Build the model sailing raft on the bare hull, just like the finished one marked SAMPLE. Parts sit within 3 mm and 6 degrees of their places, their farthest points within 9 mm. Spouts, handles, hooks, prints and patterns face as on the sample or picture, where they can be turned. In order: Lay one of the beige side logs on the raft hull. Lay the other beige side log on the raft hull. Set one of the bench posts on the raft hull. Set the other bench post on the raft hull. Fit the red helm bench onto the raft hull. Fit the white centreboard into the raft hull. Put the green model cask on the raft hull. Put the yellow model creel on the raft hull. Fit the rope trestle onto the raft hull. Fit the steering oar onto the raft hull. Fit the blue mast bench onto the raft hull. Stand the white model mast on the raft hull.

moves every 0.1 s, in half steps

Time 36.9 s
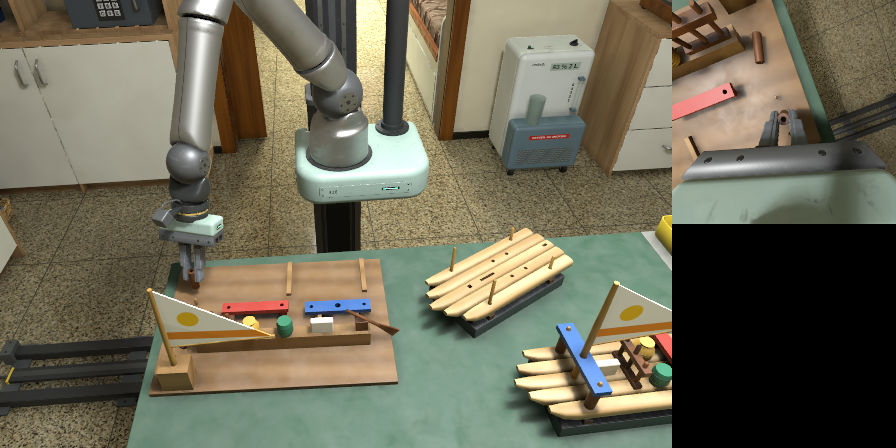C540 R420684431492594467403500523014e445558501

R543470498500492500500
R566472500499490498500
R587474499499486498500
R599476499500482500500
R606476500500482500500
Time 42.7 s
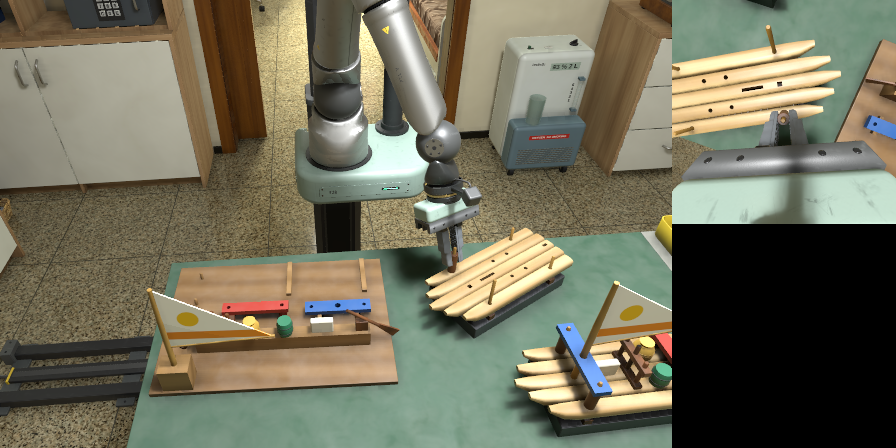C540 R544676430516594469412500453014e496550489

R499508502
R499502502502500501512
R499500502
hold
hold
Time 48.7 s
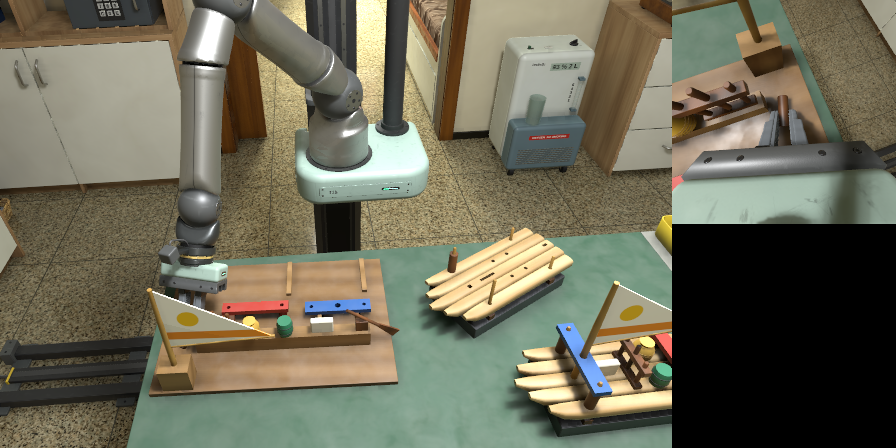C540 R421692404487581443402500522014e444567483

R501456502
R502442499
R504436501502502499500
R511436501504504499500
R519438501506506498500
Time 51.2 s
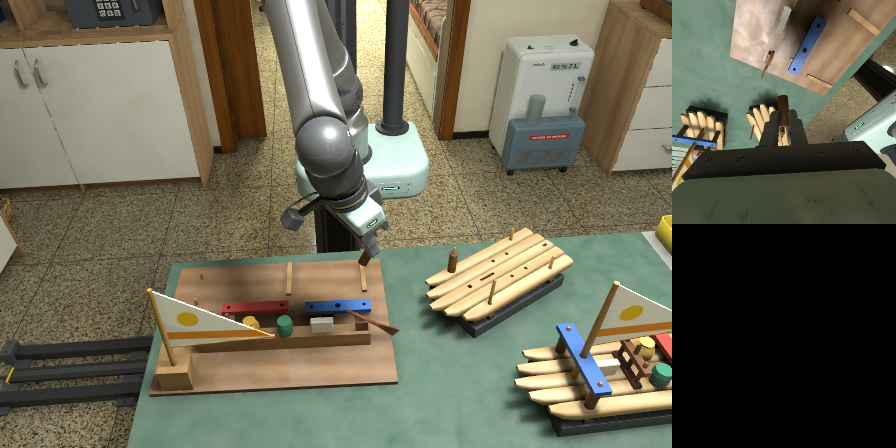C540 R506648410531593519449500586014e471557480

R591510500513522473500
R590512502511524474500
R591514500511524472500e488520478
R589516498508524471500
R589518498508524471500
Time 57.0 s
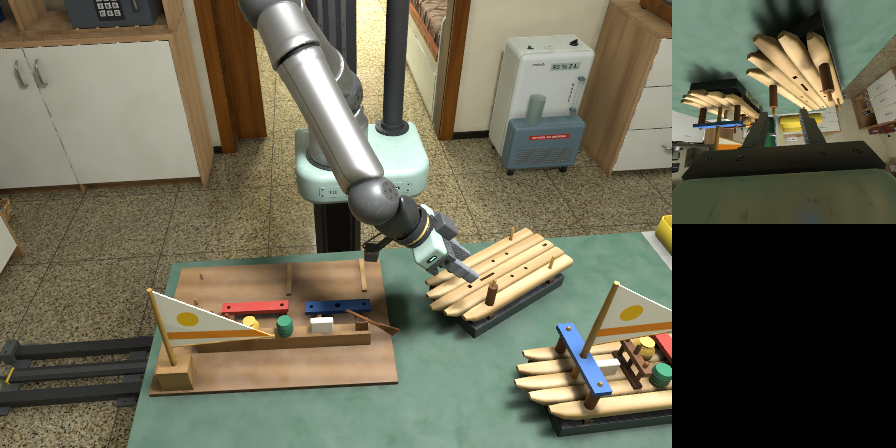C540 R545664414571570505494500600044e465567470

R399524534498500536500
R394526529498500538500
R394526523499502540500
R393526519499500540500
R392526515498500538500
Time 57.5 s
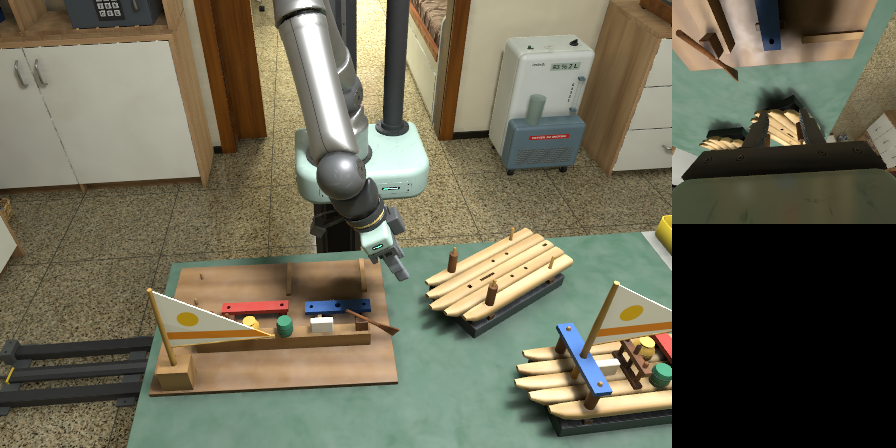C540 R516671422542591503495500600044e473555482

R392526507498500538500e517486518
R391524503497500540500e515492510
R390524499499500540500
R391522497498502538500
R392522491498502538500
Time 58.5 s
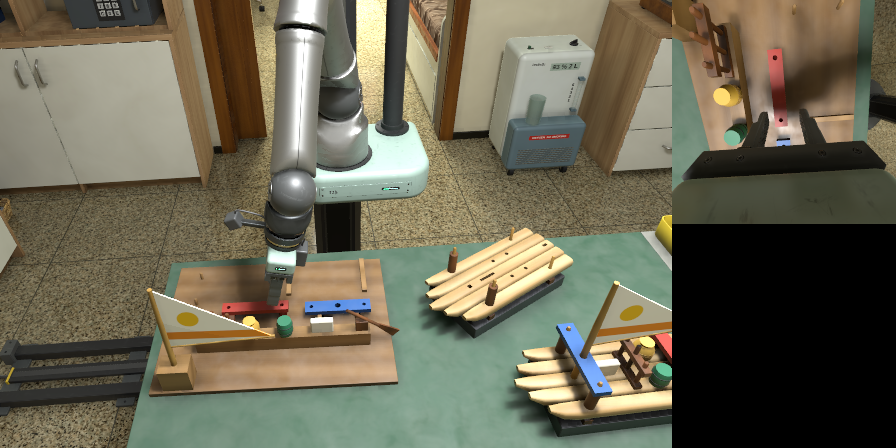C540 R459681418477597499496500600044e481557478

R444510484500500521500e508516475
R466508489499500513500e501512483
R482504497500500508500e504506493
hold
hold
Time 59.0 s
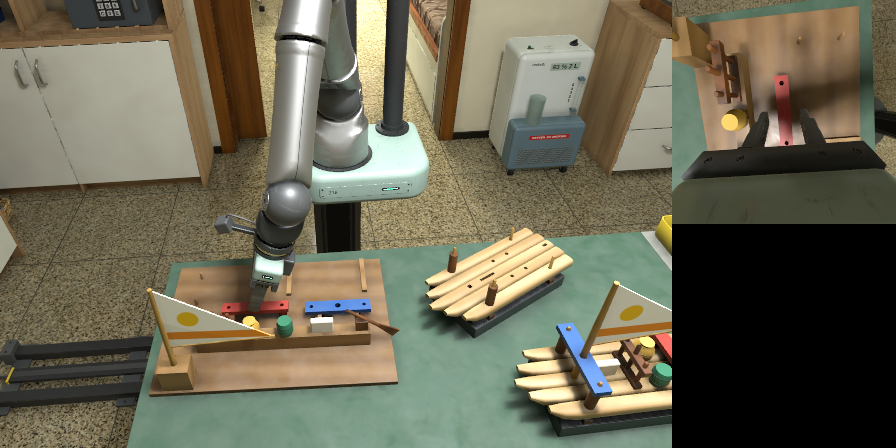C540 R450683416466594500497499600044e483559474

hold
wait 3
R499508498
R499516498498500499500
R500526500
R501530502
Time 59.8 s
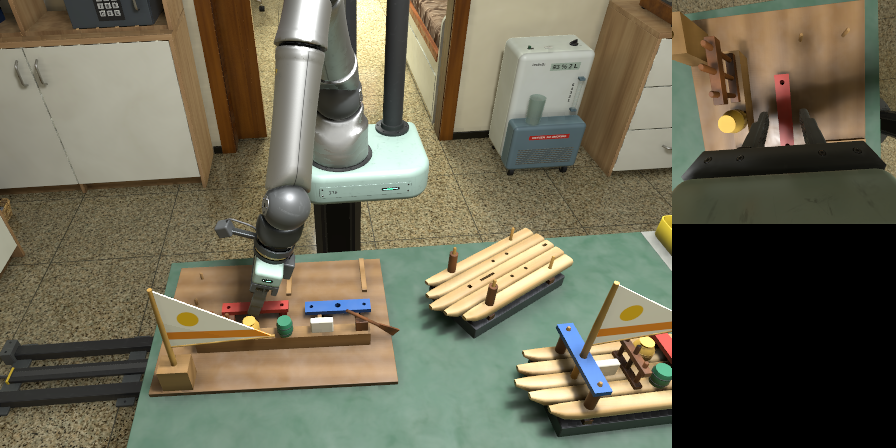C540 R450686416467594499497500600044e483561472

R500528500
R500518500
R500508500
hold
hold
R500500500500500500466
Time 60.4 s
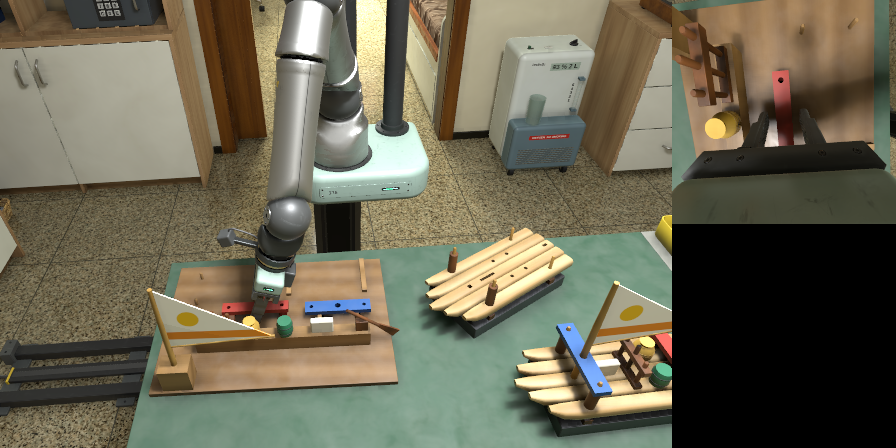C540 R450690416466594498497500600044e483563470

hold
hold
hold
hold
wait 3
R500488500
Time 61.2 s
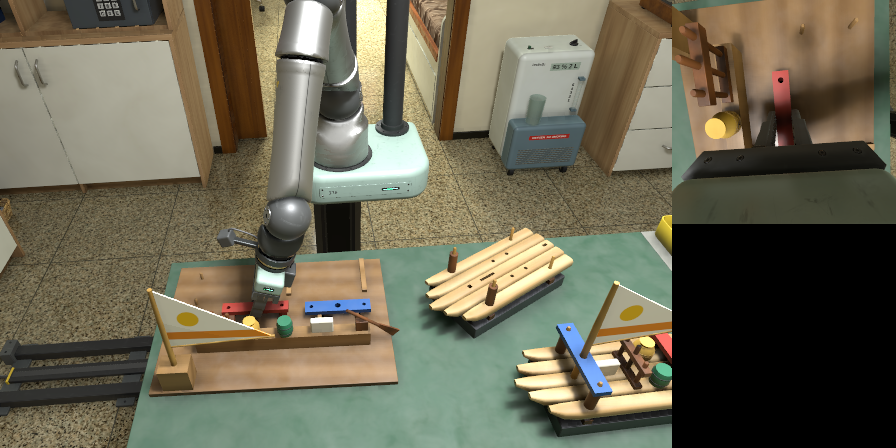C540 R450691416466594498497500600021e483563470

R502476501
R511464503500494500500
R524458504500488500500
R546454508500480500500
R565456511500470500500
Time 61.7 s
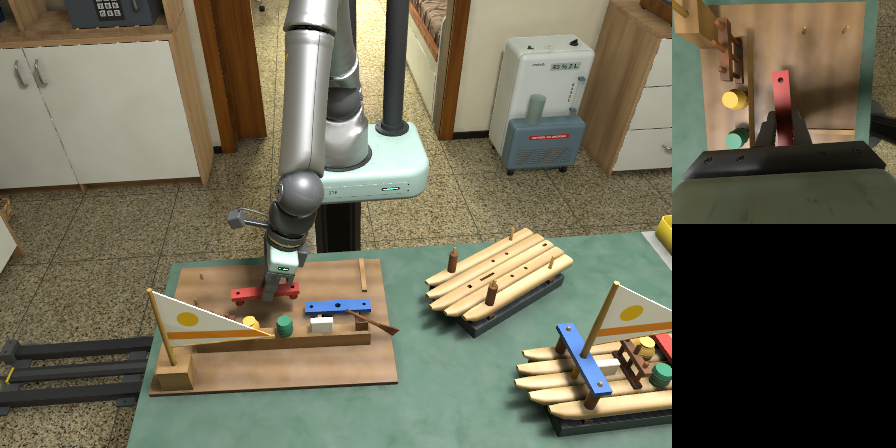C540 R458679417467594494484501599021e485556478

R577458514501464502500
R583462514500462500500
R585466514502462499500
R583468514502462499500
R585470514500462500500
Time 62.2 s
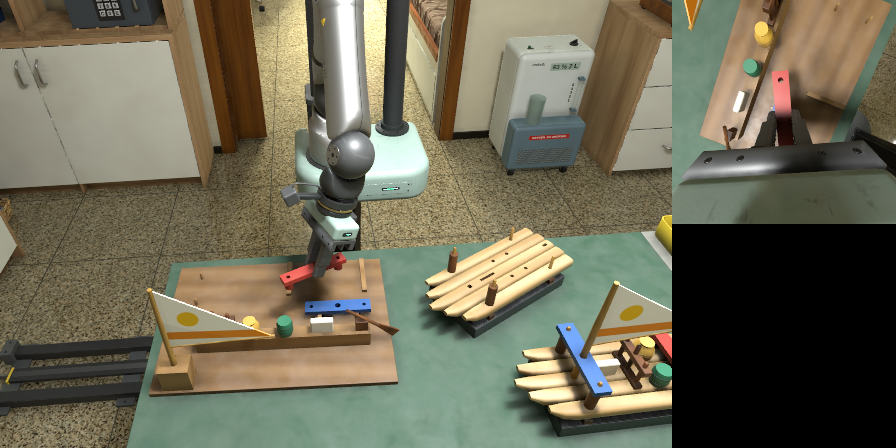C540 R479670421470594484453500588021e492549492

R585472516500462500500
R585476516500462500500
R583480516500462500500
R583482516502462499500
R585484514502462499500
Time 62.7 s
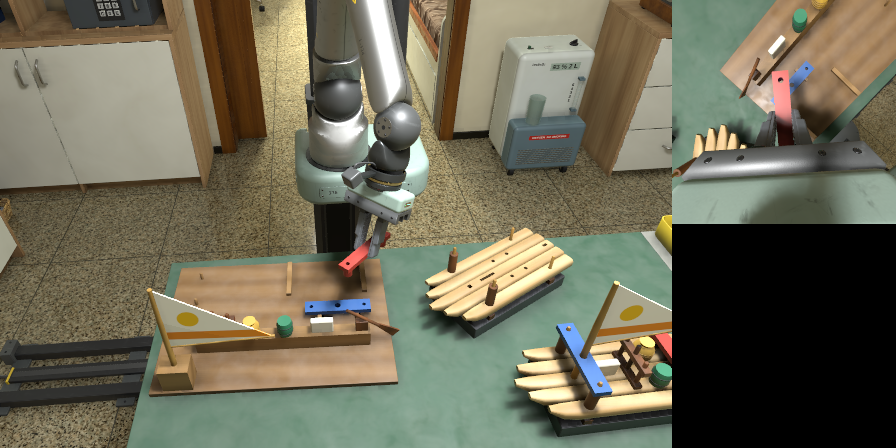C540 R502664425478594474424500565021e495545502

R585486514500464500500
R587488515499462498500
R588492517499462498500
R585496516500462500500
R585496516500462500500e505500495
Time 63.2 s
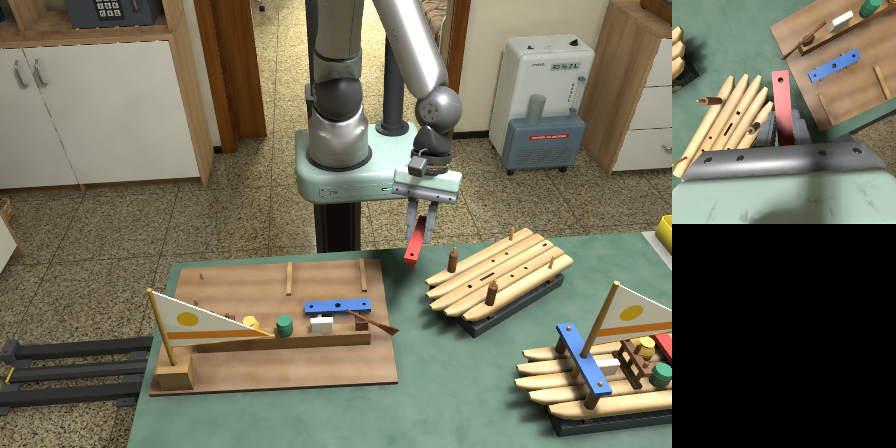C540 R529661430489594468405500530021e499545505

R586498518500462500500
R583502516500462500500
R586504518502460499500
R584506518502462499500
R586506518499462498500
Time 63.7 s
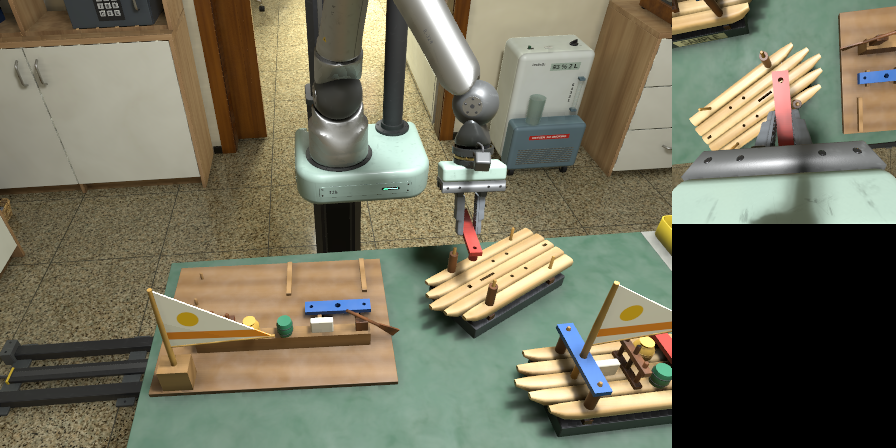C540 R552662434502594467400500494021e502546501

R588510519499462498500
R586512518500462500500
R586514518500462500500
R582514519500462500500
R576514518500466500500
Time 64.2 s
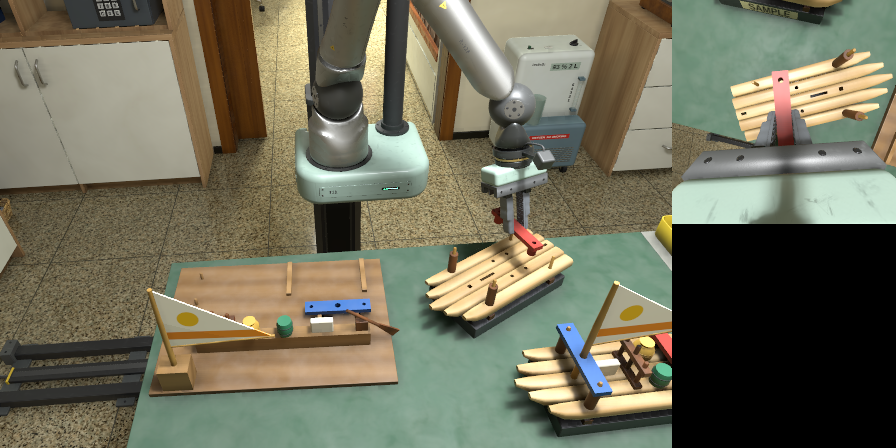C540 R576665439513594469409499459021e508550493

R564514513499472498500
R544510510499480498500
R527506507500488500500
R513502503500494500500
hold
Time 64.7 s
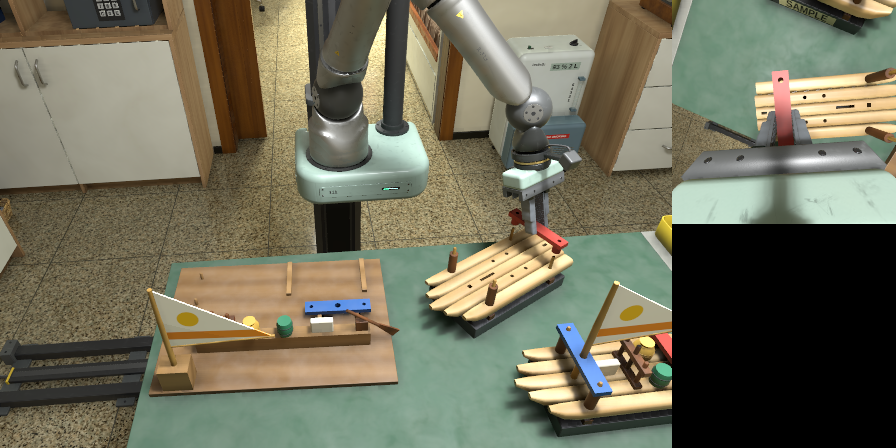C540 R585667441518594471416500446021e512553488

hold
hold
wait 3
R500502500
R498506499
R498510499
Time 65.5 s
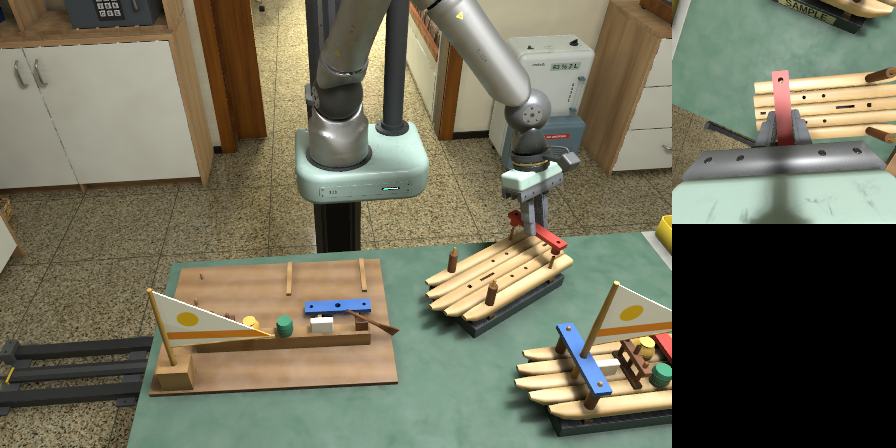C540 R584668441518594471415500447021e513553488

R498510499
R499510498
R500510500
R500510500
R500510500
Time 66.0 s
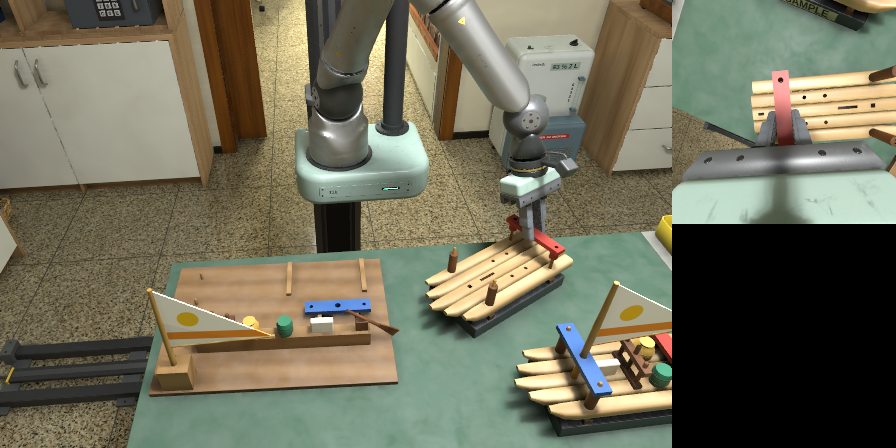C540 R584671441518594472415500447021e514554487

R500512500
R500514500
R500516500
R500516500
R500516500
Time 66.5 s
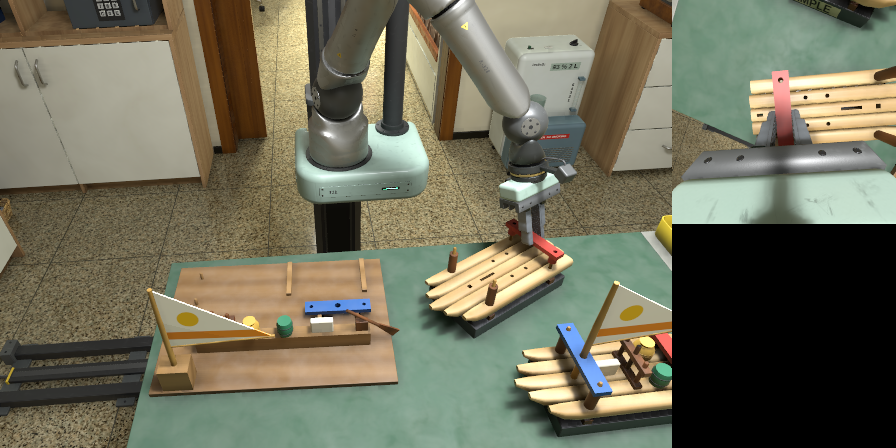C540 R584674441518594472416500447021e515555486

R498514501
R500514500
R500516500
R500518500
R498516501
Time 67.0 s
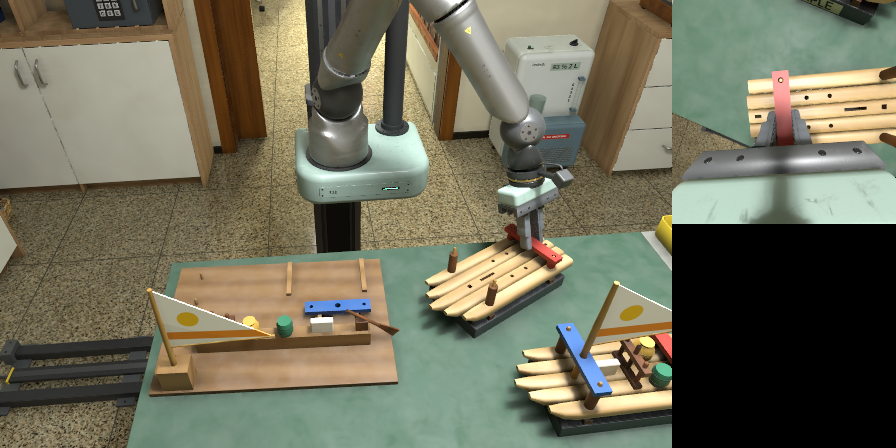C540 R584677441518594471415500447021e517556485

R498516501
R500518500e501510483
R500518500e501510483
R498522501e507510490
R498524501e510508493
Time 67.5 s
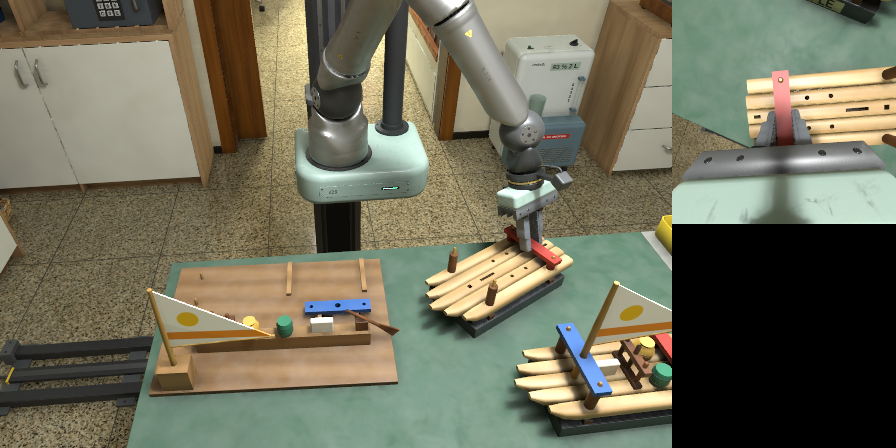C540 R584678441519594470416500446021e517557484

Re510508493
hold
hold
R498512501
R498502501504500501511
R499500502
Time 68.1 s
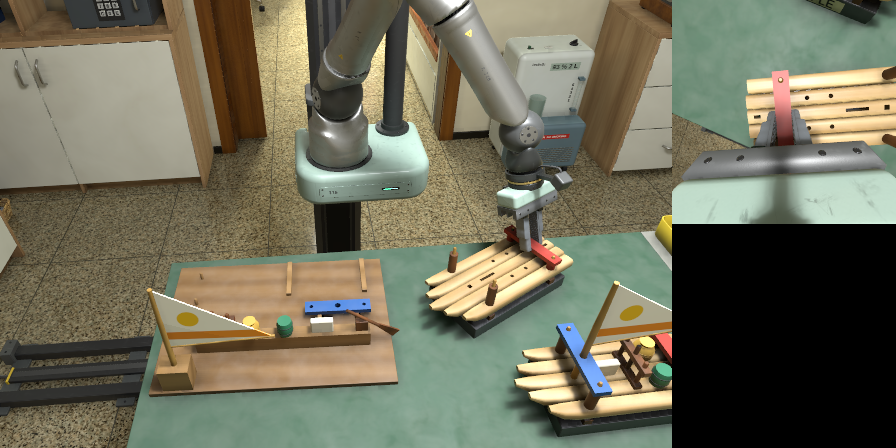C540 R584678441519594471416500446029e517557484

hold
R500500500501500502500
R500498500
R500488500
R500478500
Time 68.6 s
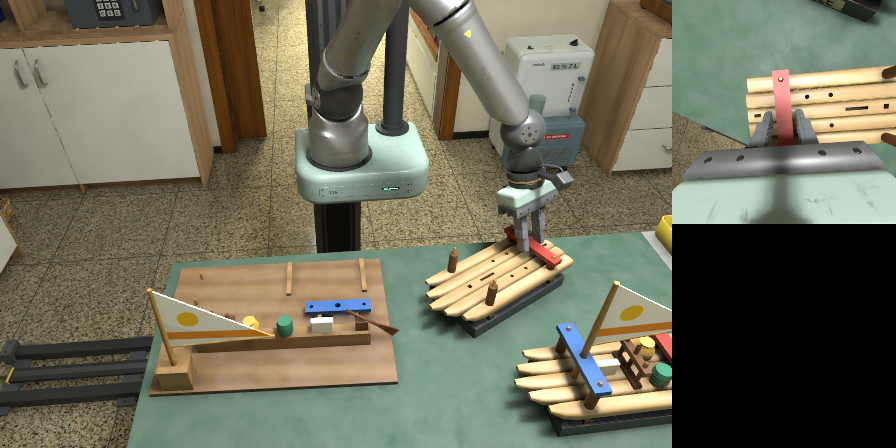C540 R584676441518594472416500446032e516556484

R498466499
R493458496500498500503
R472460487505492503500
R449468479510484506500
R425474469513478509500
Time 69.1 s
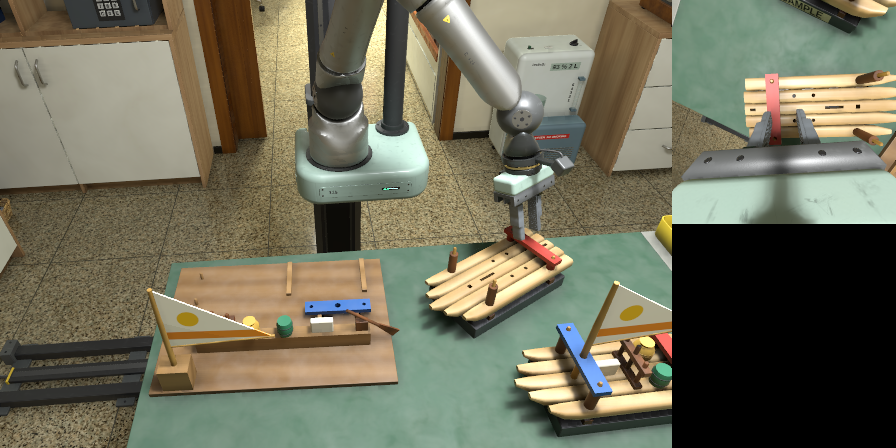C540 R578667438518596476419500441035e506553485

R409478465514472513500
R402482461514470515500
R400484461514470515500e432510479
R400486461513470515500e438512480
R398490460511470516500e447512481
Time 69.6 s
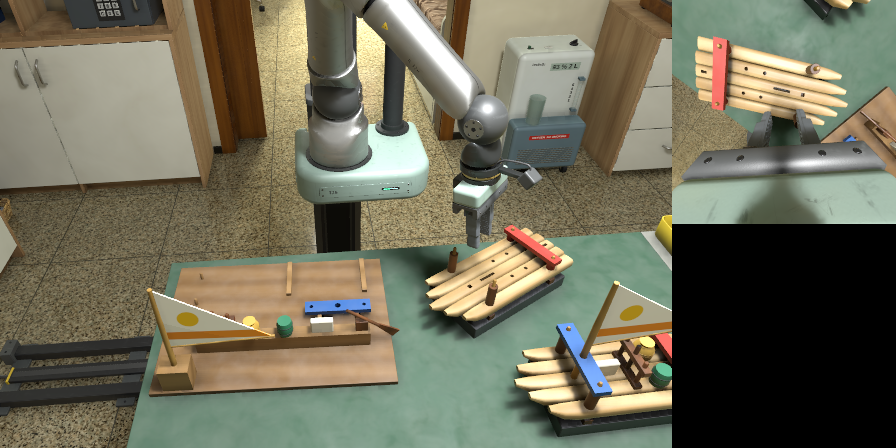C540 R551661428509599493438500421035e487554481

R399492458511470518500
R399494458511470518500
R397496458509470518500
R397500458508470521500
R396504456506470521500
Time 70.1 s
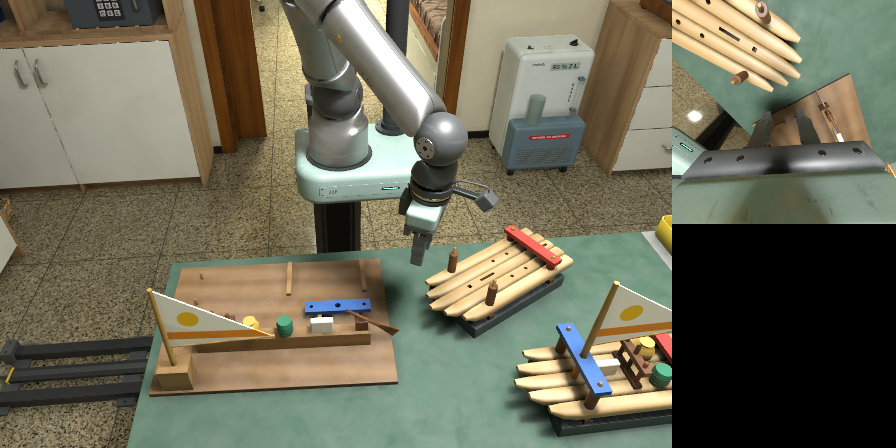C540 R523660417493600503463500407035e476558476

R396508456505470519500e470520483
R397510458503470520500e470520483
R398514456503470520500
R403524456502472520500
R408536459502474520500
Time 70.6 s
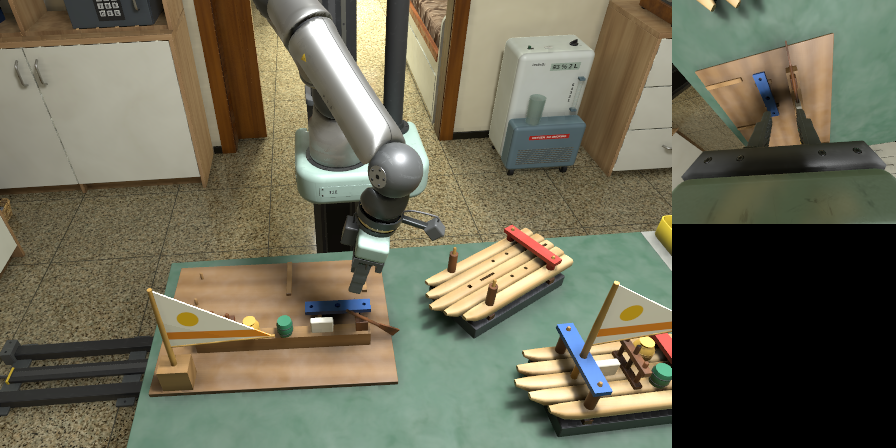C540 R494664405474597503491501400035e469564472

R426546466500478516500
R450552477499484511500
R476544488497492505500
R493530496
R500516500
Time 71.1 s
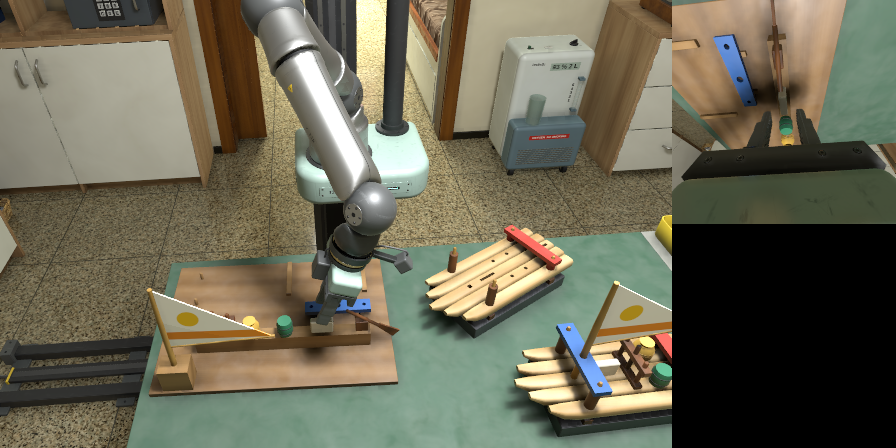C540 R482675400466594499503500400035e466569466

hold
hold
hold
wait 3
R500508500501500502500e494508493
R500518500
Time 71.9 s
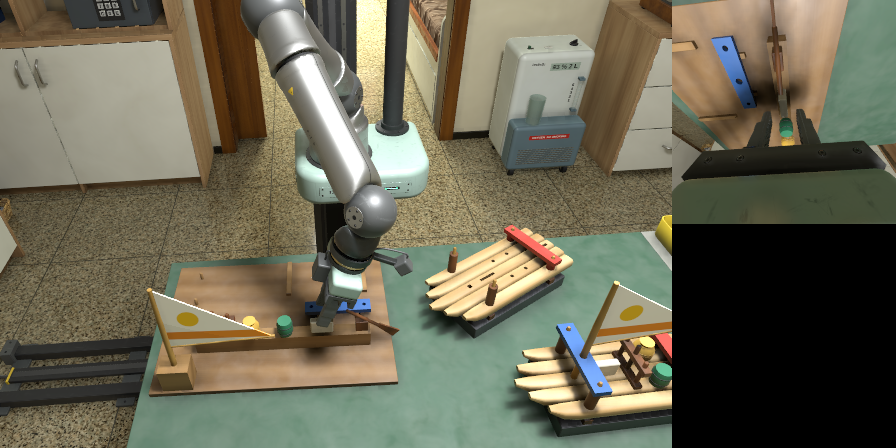C540 R482676400465594499503500400035e466570465

R500530500
R500536500500498500500
R500530500
R500520500
R500510500
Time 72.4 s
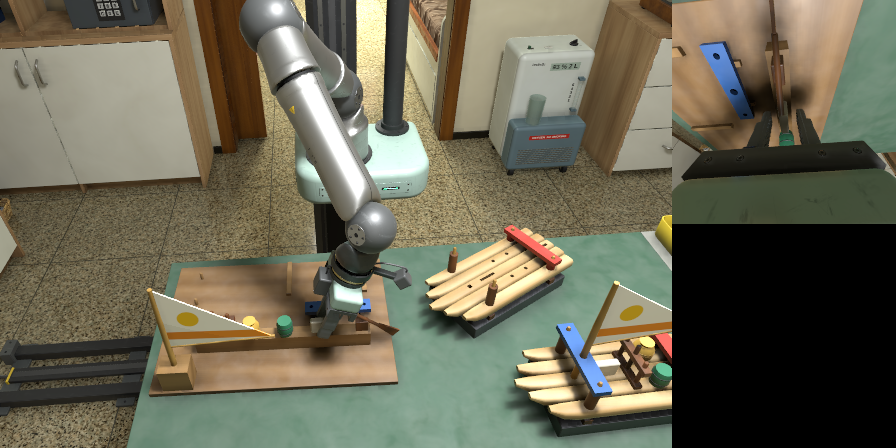C540 R482684400465594499504500400035e466574462

hold
hold
R500498500500500500465
R500500500
hold
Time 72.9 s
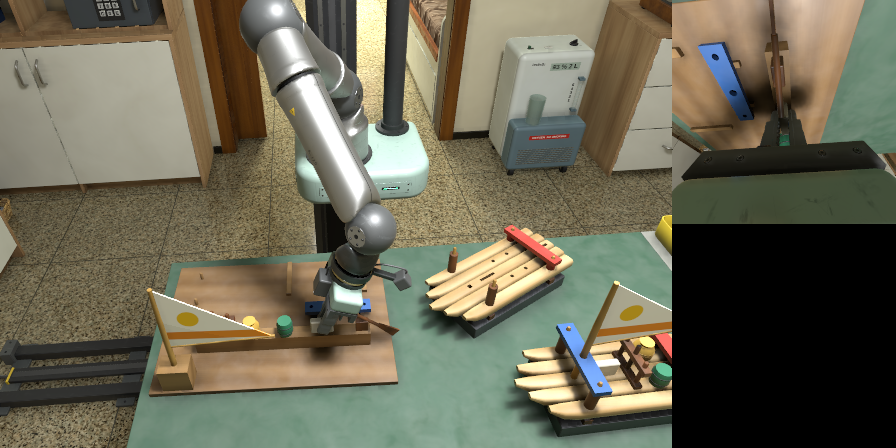C540 R482684400465594499504500400011e466574462

hold
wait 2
R500490500
R500476500
R500458500
R500444500
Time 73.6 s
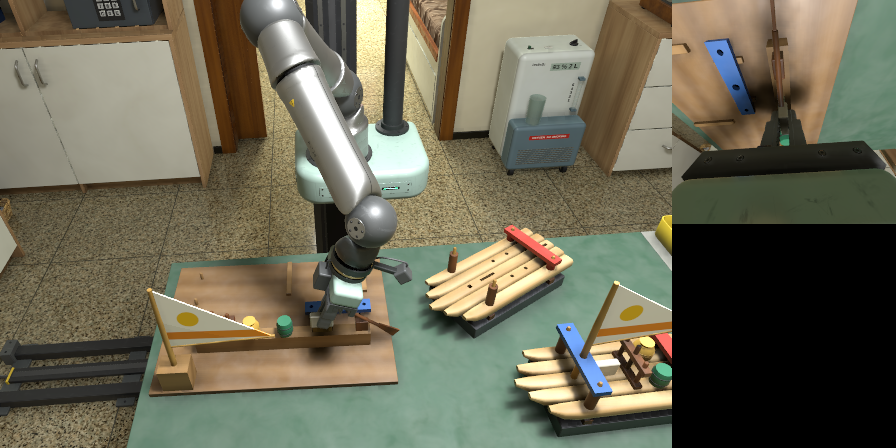C540 R482679400465594499504500400011e466571464

R502436501
R507436502
R518440503502498499500e504478524
R525444508502494501500e508480523
R537452513501492502500e515478523
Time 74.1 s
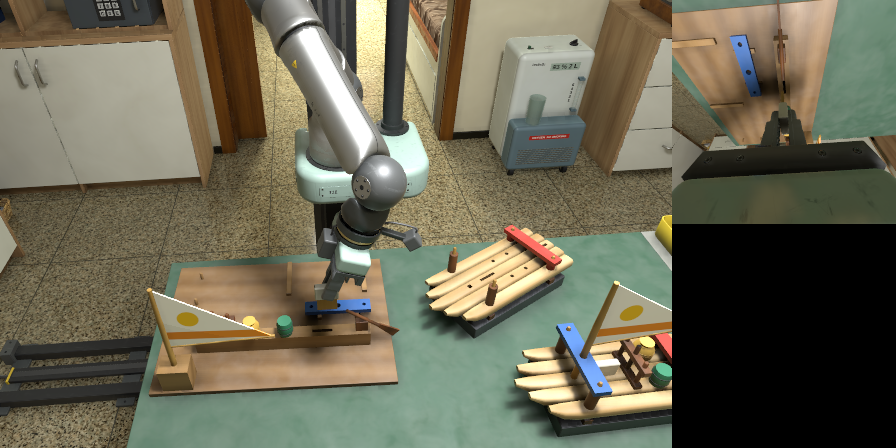C540 R486662401465594499506501400011e468564471

R548460516500490500500
R553472519500490500500
R560482521500490500500
R567490523500488500500
R573498525502486499500
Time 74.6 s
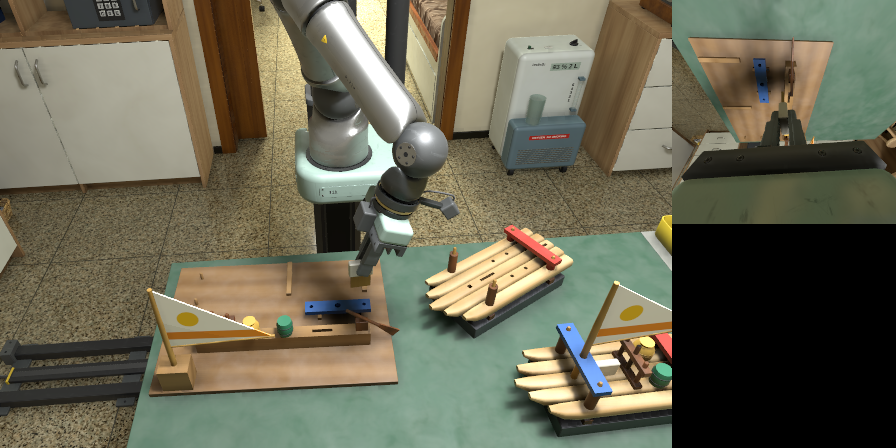C540 R501655406465594495516500401011e475560475

R587504528502484499500
R596510531499482498500e532504487
R598518533499480498500e533508483
R596524533500480500500e540512479
R598528533500482500500e543516476
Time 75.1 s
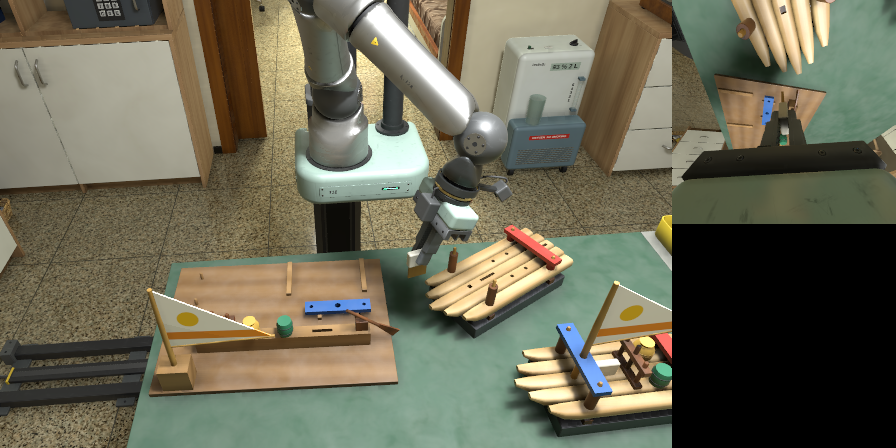C540 R524658413467594490532501405011e484561471

R596530533499482498500e546520473
R596532531499482498500e548524472
R594534532500482500500
R583532529502484499500
R569526522501486498500
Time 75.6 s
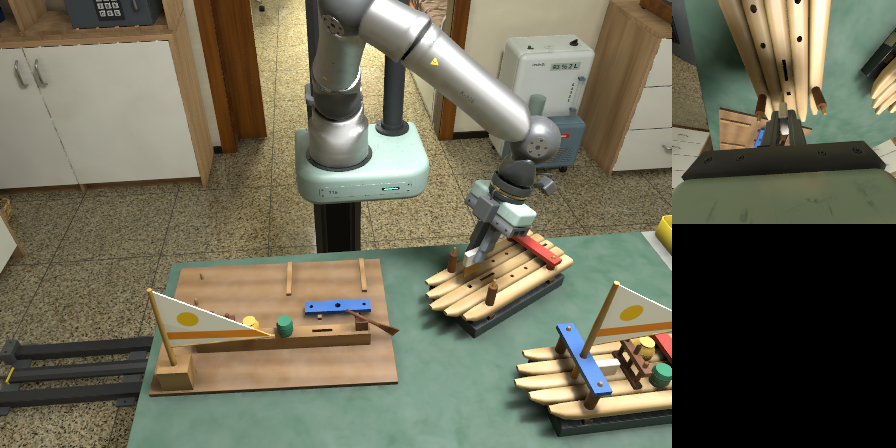C540 R553667423469594484549501413011e498568464

R546518516499490498500
R528512511500494500500
R512506505500498500500
hold
R500500500
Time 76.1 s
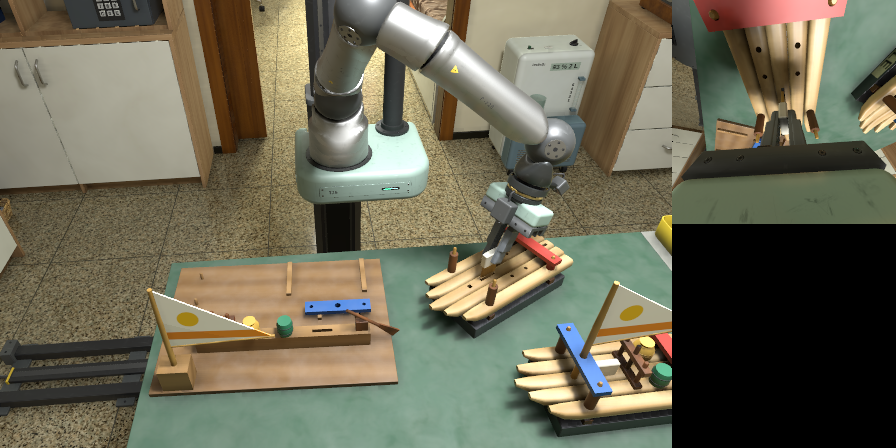C540 R560670425471594482553501415011e503570462

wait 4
R500502500
R500506500498500501500
R502510499
R502510499
R500510500
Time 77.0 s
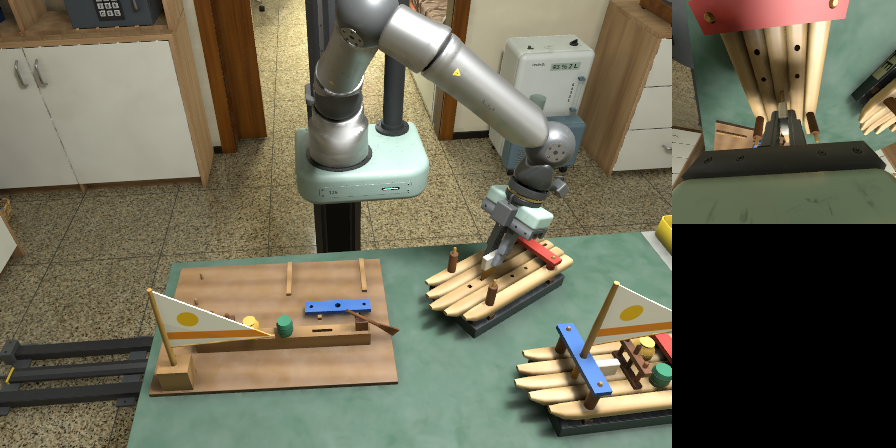C540 R560672425470594482553500415011e504571461

R500510500
R500512500
R500512500
R500512500
R500512500
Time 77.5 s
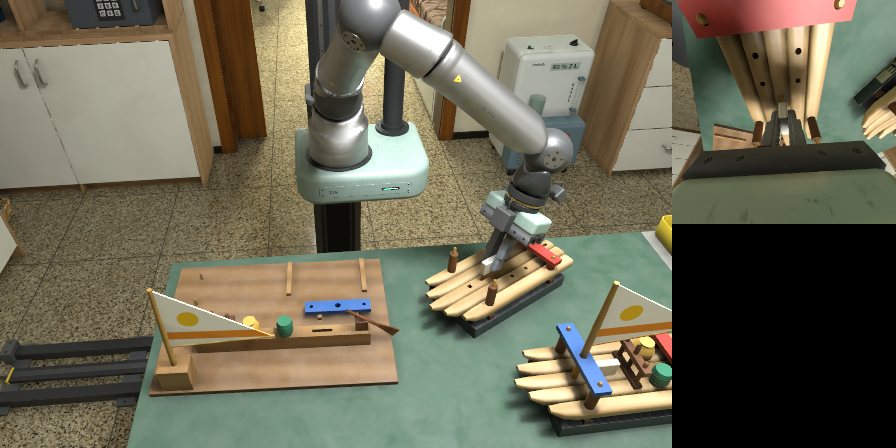C540 R560675425470594482553500415011e505572460

R500512500
R500510500
R500510500
R500512500
R500512500e497508490
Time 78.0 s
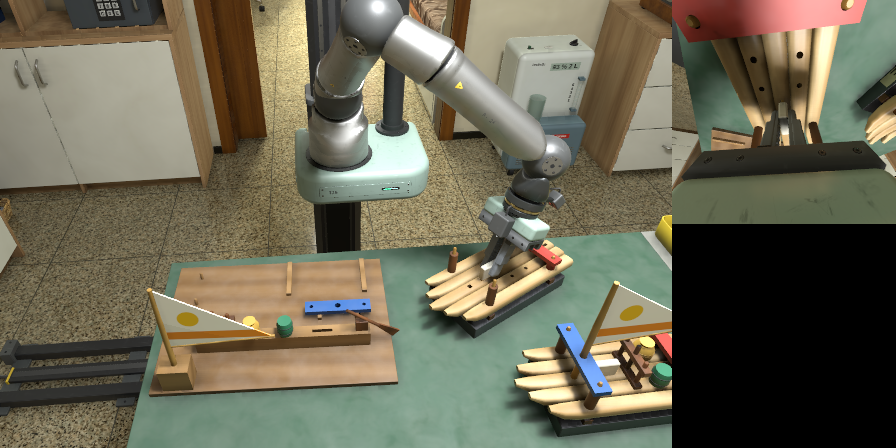C540 R560678425470594482553500415011e506573459

R500510500
R500510500
R500514500
R500516500
R500518500
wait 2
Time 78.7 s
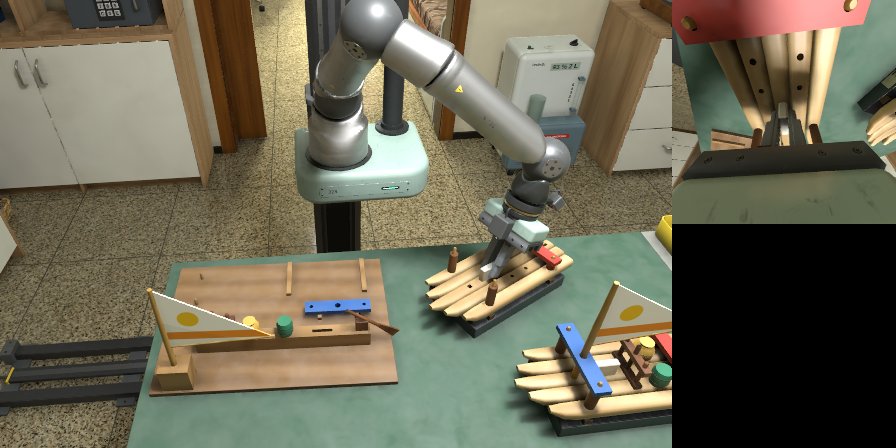C540 R560679425470594481553500415011e506574458

R500508500
R500502500500498500511
R500500500
hold
hold
R500496500
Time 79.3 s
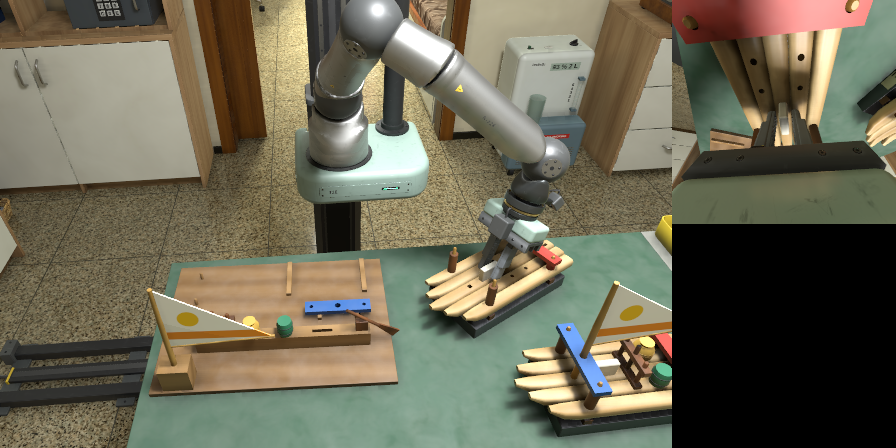C540 R560679425470594481554500416022e505574458

R500488500
R500476500
R498456499500502500500
R493438496501504498528
R475434484503508495500
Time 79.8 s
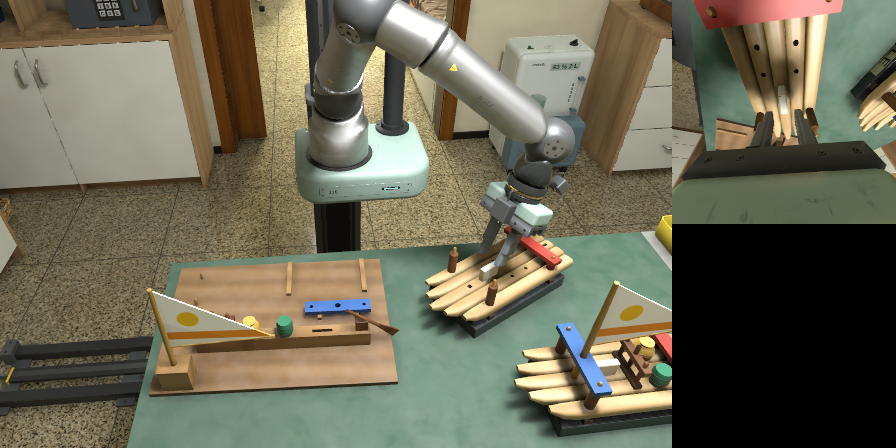C540 R559668425471594482552500415045e503569462

R457438472506516492500e447476519
R439454459507524488500e435486512
R426470450508528483500
R421486447507530481500
R418496450505530482500
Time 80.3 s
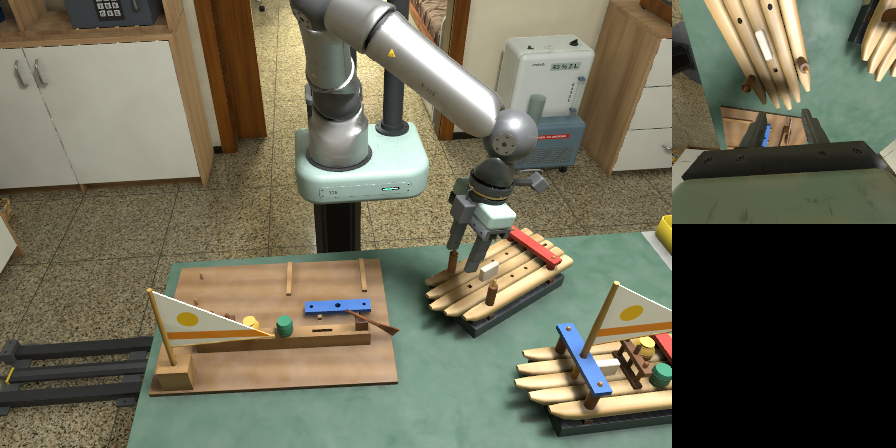C540 R542659414481598493532500405050e486565466

R417502457505530482500
R416506461505530482500
R414512466503530481500e432508509
R411514473501530481500e429506513
R411516479501530481500e433506519
